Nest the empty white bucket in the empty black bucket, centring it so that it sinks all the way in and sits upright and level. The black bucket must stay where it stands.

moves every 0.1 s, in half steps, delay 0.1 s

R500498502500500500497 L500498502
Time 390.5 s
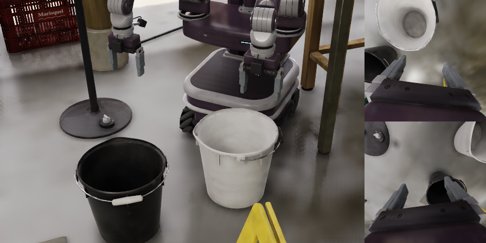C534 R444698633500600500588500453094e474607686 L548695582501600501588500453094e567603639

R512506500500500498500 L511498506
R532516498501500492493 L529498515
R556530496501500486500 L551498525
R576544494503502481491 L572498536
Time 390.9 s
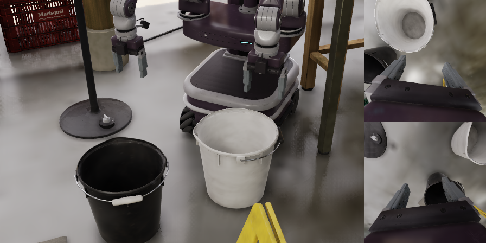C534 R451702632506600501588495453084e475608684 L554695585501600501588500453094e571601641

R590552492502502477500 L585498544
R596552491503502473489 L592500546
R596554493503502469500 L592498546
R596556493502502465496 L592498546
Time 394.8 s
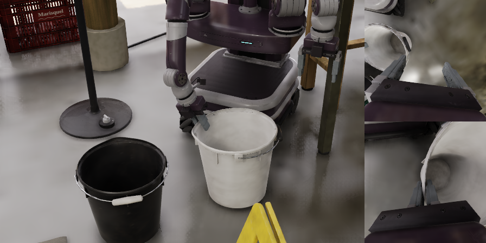C534 R508756630541591506580467450013e490643662 L594695605501600501588500453094e589591657

hold
hold
R500498500
R500494500
R500480500
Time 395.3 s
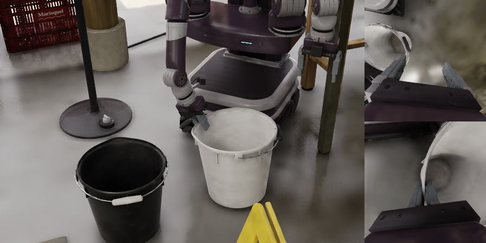C534 R508756630541591506580467450013e489643662 L594695605501600501588500453094e589591657

R500458500498502498500
R502430500497504494500
R505408505497506494500
R510396510497512496500
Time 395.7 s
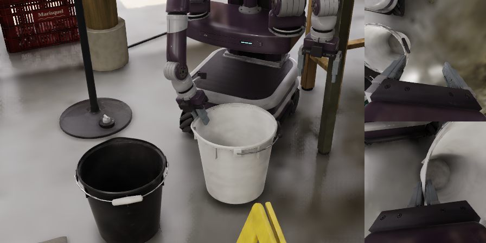C534 R508745631540592505580469448013e491631666 L594695605501600501588500453094e588591657

R515390514497520496500
R517390517497524494500
R515390518497526494500
R511390514499528496500
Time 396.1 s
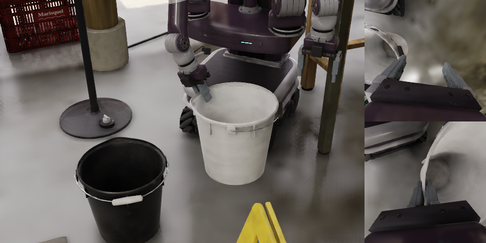C534 R511722634540592498570468436013e493611679 L594695605501600501588500453094e588591657

R508388511497532496500
R501392506497532494500
R494398501497534494500
R482410493495534497500
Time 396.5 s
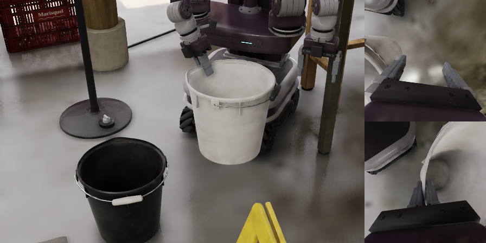C534 R512702637538592490555469422013e495600691 L594695605501600501588500453094e588591657

R477418486493534497500
R470430481495536497500
R463442476495536497500
R458454469493534497500
